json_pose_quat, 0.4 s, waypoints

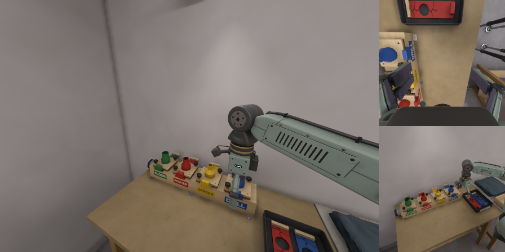R 601 56 245, 0 0 -100, -100 0 0, 120. Base. Camera 239 42 567, 85 43 -29, 45 -89 0
{"arm": {"position": [0.601, 0.056, 0.245], "rotation": [0.001, -0.708, 0.706, -0.001], "gripper": 0.120}, "base": [0.000, 0.000, 0.000]}

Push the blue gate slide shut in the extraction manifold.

{"done": true}
